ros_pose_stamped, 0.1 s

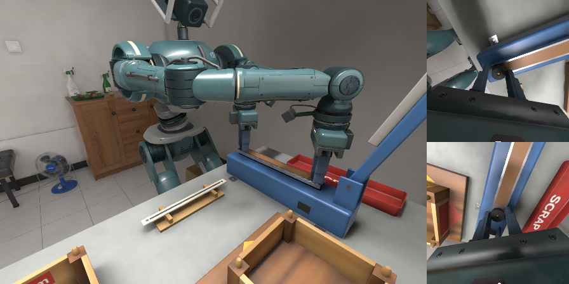R 578 -13 887, 0 -1 -100, -50 87 0, 30. L 347 -10 885, 0 1 -100, 82 -57 0, 35. Base. Camera 714 -455 1149, -69 60 -40, 66 75 -2
right_pose: {position: {x: 0.5776, y: -0.0126, z: 0.8872}, orientation: {x: 0.259, y: -0.966, z: 0.003, w: 0.002}}
right_gripper: {position: 0.0295}
left_pose: {position: {x: 0.3469, y: -0.0104, z: 0.8851}, orientation: {x: -0.886, y: -0.463, z: -0.005, w: 0.005}}
left_gripper: {position: 0.0348}
base: {forward: 0.0000, left: 0.0000, turn_left: 0.000}

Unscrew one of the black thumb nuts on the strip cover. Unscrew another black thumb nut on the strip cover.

right_pose: {position: {x: 0.5779, y: -0.0115, z: 0.8872}, orientation: {x: 0.061, y: -0.998, z: 0.003, w: 0.002}}
right_gripper: {position: 0.0393}
left_pose: {position: {x: 0.3475, y: -0.0099, z: 0.8851}, orientation: {x: -0.961, y: -0.277, z: -0.003, w: 0.005}}
left_gripper: {position: 0.0392}
